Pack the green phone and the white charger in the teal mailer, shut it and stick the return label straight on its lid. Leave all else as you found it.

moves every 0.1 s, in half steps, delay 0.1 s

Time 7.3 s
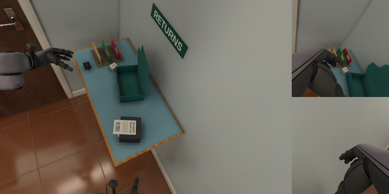C559 R525683253554564554578485440096t515488623i526605624m505606625r484606622l460602603e413653193 L432654378586550510526474407096t515512623i526395624m505394625r484394622l460398603e320632324

hold
B503502499
B512507496
B524513491
B536519487
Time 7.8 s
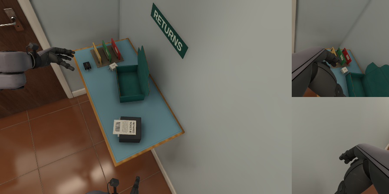C559 R526683255554564554578485439096t515488623i526605624m505606625r484606622l460602603e413653195 L435654380586550509525474407096t515512623i526395624m505394625r484394622l460398603e322632327

B544524484
B550528481
B553529480
B555530480
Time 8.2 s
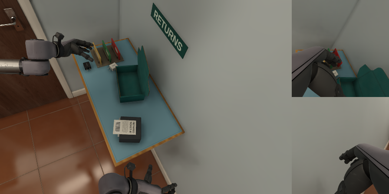C559 R540683266557564551575485435096t515488623i526605624m505606625r484606622l460602603e423653210 L455654396586550505520474406096t515512623i526395624m505394625r484394622l460398603e337632346

B553529481
B548526482
B539521485
B529516489
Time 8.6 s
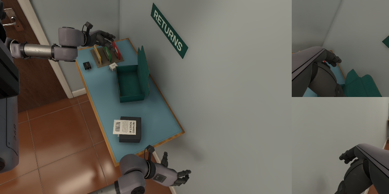C559 R556683279560564548571485431096t515488623i526605624m505606625r484606622l460602603e436653230 L478653414587550500515474405096t515512623i526395624m505394625r484394622l460398603e359632370

B518510493
hold
hold
hold
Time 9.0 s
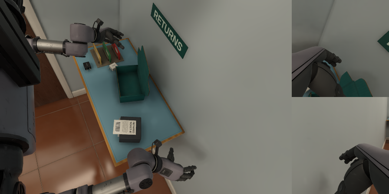C559 R561683282561564547570485430096t515488623i526605624m505606625r484606622l460602603e441653237 L485653418587550498513474404096t515512623i526395624m505394625r484394622l460398603e367632380

hold
hold
hold
hold
L506504494501506503500t500497501i500503501m500504500r500504500l501503501
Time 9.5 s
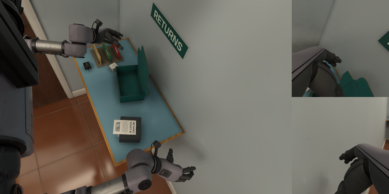C559 R560683281561564547570485430096t515488623i526605624m505606625r484606622l460602603e441653236 L485654417587550498513474404096t515512623i526395624m505394625r484394622l460398603e367632379

L512510488502514508500t500493501i499507501m500507500r501507500l501505503
L516516481503522511500t500490501i499510501m500510500r501510500l501507503
L520522477504528514500t500489500i499510500m500510500r501510500l501506503
L523526477505532515500t500490500i499509500m500511500r501510500l501505502
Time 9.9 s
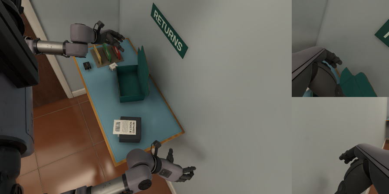C559 R560683281561564547570485430096t515488623i526605624m505606625r484606622l460602603e441653237 L487656415584554491505476403089t515505624i525402626m505401625r485401622l461403606e368633378

L524528475505534515500t500490500i499510500m500511500r501510500l501506502
L521530476505534515500t500489500i499510500m500511500r501511500l502508502
L520532474505536512500t500489500i499510500m500511500r501511500l502509501
L517532475506536510500t500489500i499510500m500511500r501511500l502510501
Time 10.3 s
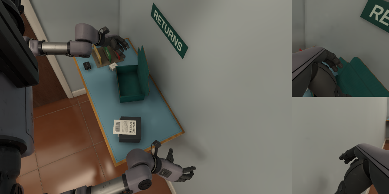C559 R560683281561564547570485430096t515488623i526605624m505606625r484606622l460602603e441653237 L491662409573563474484479404062t515492624i524415626m505415625r486414622l463411609e373636377

L514534476507536509500t500490500i499511500m500511500r501511500l502509500
L513536478506536506500t500491500i499511500m500511500r501511500l502510500
L512538477506536506500t500492500i499506500m500505500r500505500l502510500
L508536479506536506500t500497500i500504500m500504500r500504500l501505500
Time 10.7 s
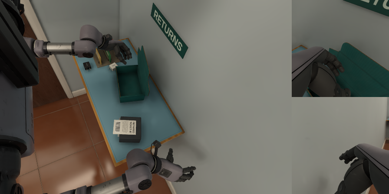C559 R560683281561564546570485430096t515488623i526605624m505606625r484606622l460602603e441653237 L494670403560569459460481411036t515479624i523429626m505429625r487429622l466424609e376638378

L508538479505538503500t500497500l501504500
L503540483506536501500t500497499i500504499m500502499
L500542484506536501500t500499500i500501500m500501500l500501500
L499542483504536500500t500499500l500501500
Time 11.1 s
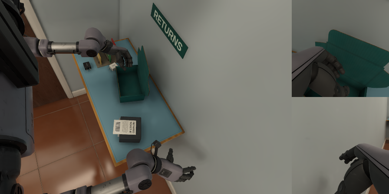C559 R560683281561564547570485430096t515488623i526605624m505606625r484606622l460602603e441653237 L495679398545572447437484424027t515474624i522433626m505433625r487432622l467431609e379639379

L496540484505536499500m500499500
L492540486506538497500
L488540488508536495500
L483540490507536492500
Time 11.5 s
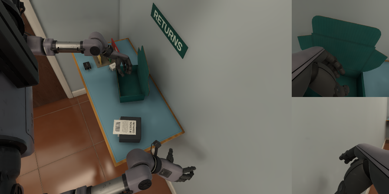C559 R560683281561564547570485430096t515488623i526605624m505606625r484606622l460602603e441653237 L494688394530574440419487443026t515474624i522433626m505433625r487433622l467432609e382639382

L478540490507536492500
L474538494507534492500
L471534494506532490500
L474524496505526491500
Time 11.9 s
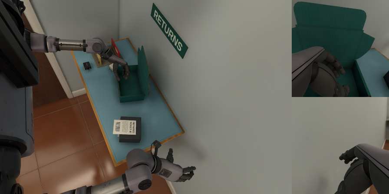C559 R560683281561564547570485430096t515488623i526605624m505606625r484606622l460602603e441653237 L489697392518576437406494466026t515474624i522433626m505432625r487433622l467432609e383638386

L482516499504518493500
L491508499502510497500
hold
hold
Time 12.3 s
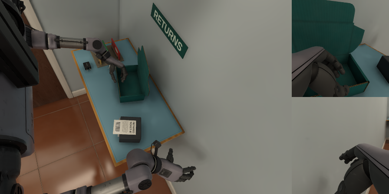C559 R560683281561564547570485430096t515488623i526605624m505606625r484606622l460602603e441653237 L485701391514577437402500479026t515474624i522433626m505432625r487433622l467432609e384636389

hold
L502518492t500497500i500503499m500503500r500503500l501503500
L504538486t500497499i500504499m500501500
L505550480t501489497i499507498m500502499
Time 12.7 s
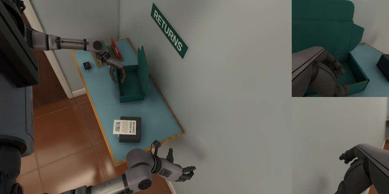C559 R560683282561564547570485430096t515488623i526605624m505606625r484606622l460602603e441653237 L485703390513577437402500480023t515472624i522435625m505434625r488434622l468433609e384637388

L505550480t500499500i500500501m500502500
L503540483t500496500i500501500m500501500
L503528488t500491498i500504499m500503500
L500514496t499502501i500499500m500499501
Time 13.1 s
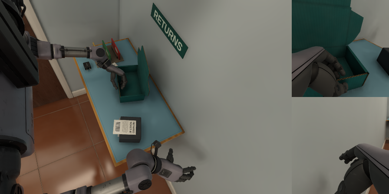C559 R560683281561564546570485430096t515488623i526605624m505606625r484606622l460602603e441653237 L486713386513577437402500480015t516467623i522438625m505435625r488435622l468435609e389642381

Lt499506502m500500501
Lt499509502
Lt500504501
L500500500t500497500i500501500m500502500r500502500l500502500
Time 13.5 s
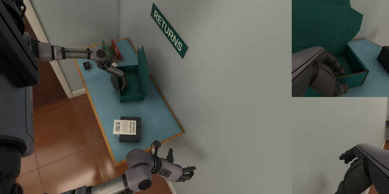C559 R560683281561564547570485430096t515488623i526605624m505606625r484606622l460602603e441653237 L486714386513577437402500480020t515470625i522436625m505436626r488435622l468435609e390643379

Lt500494500i500505500m500506500r500505500l501505500
Lt500493500r500505500l501505500
Lt500494500i500505500m500506500r500505500l501505500
Lt500495500i500505500m500506500r500505500l501505500
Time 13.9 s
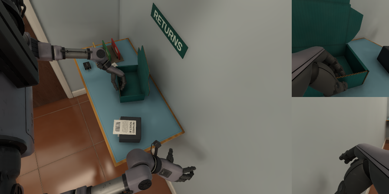C559 R560683281561564547570485430096t515488623i526605624m505606625r484606622l460602603e441653237 L486714386513577437402500480009t515465625i522441625m505441626r488440622l469439609e390643379

Lt500494500i500505500m500506500r500505500l501505500
Lt500499500i499505500m500506500r500505500l501505500
Lt500498499i500504500m500502499r500505500l501505500
Lt501491497i500503499m500502498r501506500l501505500
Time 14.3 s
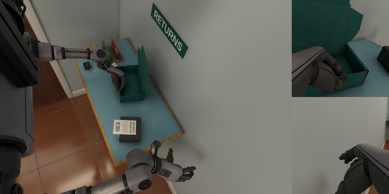C559 R560683281561564547570485430096t515488623i526605624m505606625r484606622l460602603e441653237 L486714386513577437402500480001t515462625i521446626m505447627r489446622l470446610e390643379

Lt502483494i500505497m500503497
L498502499t503479492i500506496m500504497r500504498
L494500490500494500500m500504498r500505498l500503499
L489500479500488500500t502481493
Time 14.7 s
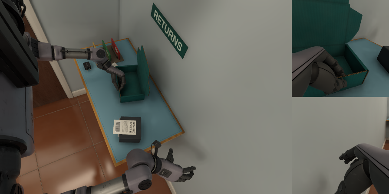C559 R560683281561564547570485430096t515488623i526605624m505606625r484606622l460602603e441653237 L486714386513577438402500479000t515460625i521447624m505447625r489448623l471448610e390643379

L481500465497478501500
L477498456497472501500i499507497m500505498
L474500450500470500500r500505498l500501500
L476502453500470500500
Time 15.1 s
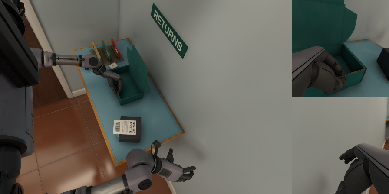C559 R560683281561564547570485430096t515488623i526605624m505606625r484606622l460602603e441653237 L482713378523577440407500464000t515459624i521446625m505447625r489449623l471450609e382643371

L482502464500476500500
L489502475500484500500
L494500487
L498500496498496499500
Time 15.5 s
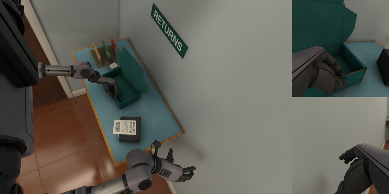C559 R560683281561564547570485430096t515488623i526605624m505606625r484606622l460602603e441653237 L479714371532577445414500450000t515459624i521446625m505447625r489449622l471450609e375643357

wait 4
Lt501491497i500504499m500502499r500502499
Lt499500500i500501500m500501500r500501500
Lt500501500i500499500m500499500r500499500l500499500
Lr500499500
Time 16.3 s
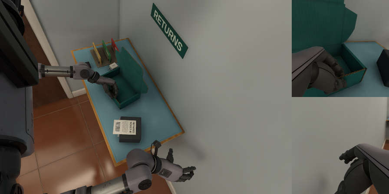C559 R560683281561564547570485430096t515488623i526605624m505606625r484606622l460602603e441653237 L479714371533576445414500449001t515462625i521445625m505446625r489449623l471450609e375643356

Lt500500499i500499500m500498500r500498500l500498500
Li500498500l500498500
Lt500505500i500495500m500495500r500495500l499496500
Lt500510500i501491500m500492500r499490499l498489501
Lt500511500i501488501m500489500r499486499l497487500
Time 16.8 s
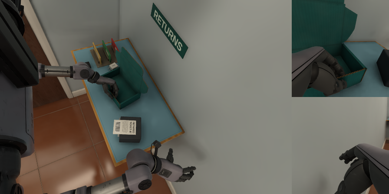C559 R560683281561564547570485430096t515488623i526605624m505606625r484606622l460602603e441653237 L479714371533576445414500449005t515463624i521443625m505444625r489446623l471448609e375643356

Lt500510500i501489501m500490500r499490499l497486500
Li501494500r499492500
Lt500503500i500499500r500496500l499494500
Lr500498500
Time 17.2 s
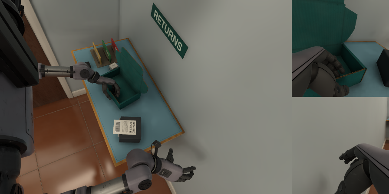C559 R560683281561564547570485430096t515488623i526605624m505606625r484606622l460602603e441653237 L479714371533576445414500449030t515475624i523430626m505432625r487432621l468432610e375643356

Ll500499500
L499492502
L496478507
L492462514
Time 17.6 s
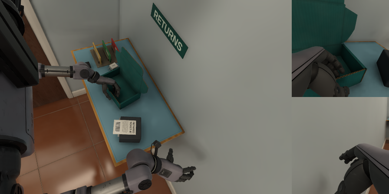C559 R560683281561564547570485430096t515488623i526605624m505606625r484606622l460602603e441653237 L479713371533576445414500449031t515476624i522430626m505431625r487430622l467430610e374643356

L490448517
L485444521502502501500
L480450523505504503500
L471454525509510505500
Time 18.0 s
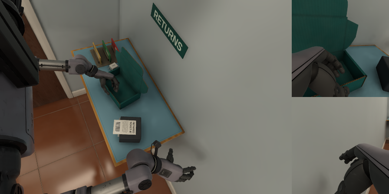C559 R560683281561564547570485430096t515488623i526605624m505606625r484606622l460602603e441653236 L477703375533577445414500449031t515476624i522431626m505431625r487430622l467430610e368638362

L468448527513514505500
L471448525513514505500
L484456516510512503500
L494472506506508501500
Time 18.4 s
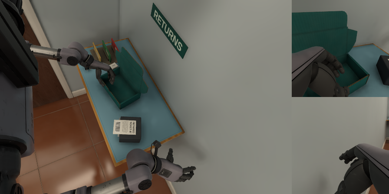C559 R560683281561564547570485430096t515488623i526605624m505606625r484606622l460602603e441653236 L470693381525583449410501457031t515476624i522431626m505431625r487430622l467430610e360628376

hold
L500498500500502500500
L500500500
hold
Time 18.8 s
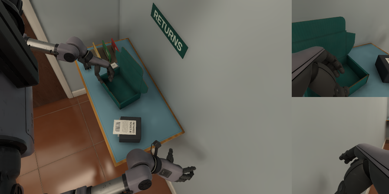C559 R560683281561564547570485430096t515488623i526605624m505606625r484606622l460602603e441653237 L469689381522584451408501460031t515476624i522431626m505431625r487430622l467430610e359624381

B500501504
B502505517
B504510534
B507514549
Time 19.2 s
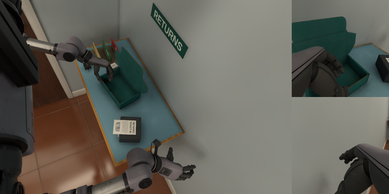C559 R560683284560564548571485431096t515488623i526605624m505606625r484606622l460602603e442653238 L467689383523584451409501459031t515476624i522431626m505431625r487430622l467430610e358624380

B508518560
B508520566
B508519564
B508517558
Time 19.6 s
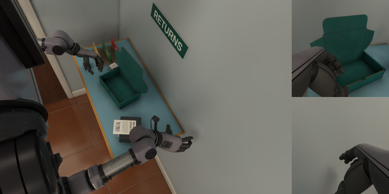C559 R560683316551564557582485444096t515488623i526605624m505606625r484606622l460602603e451653250 L451689397531584456417501444031t515476624i522431626m505431625r487430622l467430610e344624376

B506513547
B504509532
B502504515
hold
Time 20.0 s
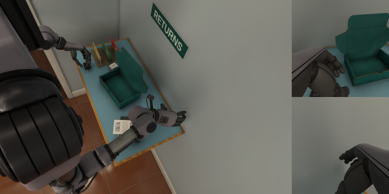C559 R555683343542564564589485457096t515488623i526605624m505606625r484606622l460602603e457653261 L436689407537584461426501432031t515476624i522431626m505431625r487430622l467430610e333624370

hold
hold
hold
hold
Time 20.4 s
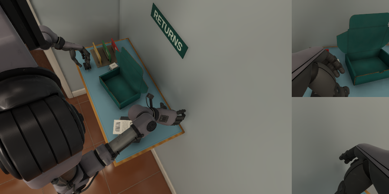C559 R555683343542564564589485457096t515488623i526605624m505606625r484606622l460602603e458653261 L436689407537584461426501432031t515476624i522431626m505431625r487430622l467430610e333624370

L512506514503502503500
L524514532505504506500
L541520555509506508500
L549522571512510511500
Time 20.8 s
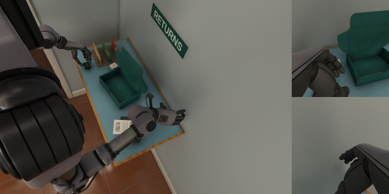C559 R555683343542564564589485457096t515488623i526605624m505606625r484606622l460602603e458653261 L438690410535586462425501433031t515476624i522431626m505431625r487430622l467430610e336628371

L552520584512512511500
L551516593512512511500
L544514599509512511500
L537510600509512508500
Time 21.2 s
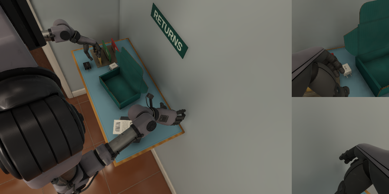C559 R555683343542564564589485457096t515488623i526605624m505606625r484606622l460602603e458653261 L448695428525591467420500440031t515476624i522431626m505431625r487430622l467430610e354639379

L528508605511514507500
L519506604509516505500
L511506603508516504500
L504506596507514502500
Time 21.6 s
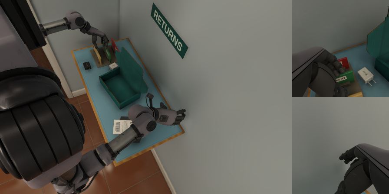C559 R555683343542564564589485457096t515488623i526605624m505606625r484606622l460602603e458653261 L455697450517594470414499449031t515476624i522431626m505431625r487430622l467430610e370641394

L500508575506510501500
L499510548504506502500
L499508524
hold
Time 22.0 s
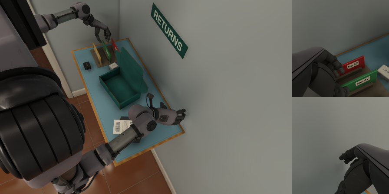C559 R555683343542564564589485457096t515488623i526605624m505606625r484606622l460602603e458653261 L455699466514595472410500456031t515476624i522431626m505431625r487430622l467430610e382637405

hold
L499500498500500500500
L500500500
L500504500t500498500i500502500m500502500r500501500l500502500
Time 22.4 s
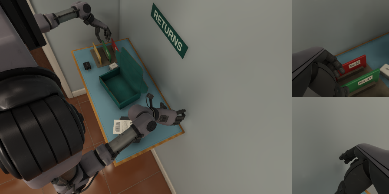C559 R555683343542564564589485457096t515488623i526605624m505606625r484606622l460602603e458653261 L455699467514595472410500456031t515476624i522431626m505431625r487430622l467430610e383637405

L502518499m500501500r500504500l501503500
L502534496t501492499i500504499m500502500
L503542495500498500500t500498500i500502500m500502500r500502500
L503544495t501495499i500503499
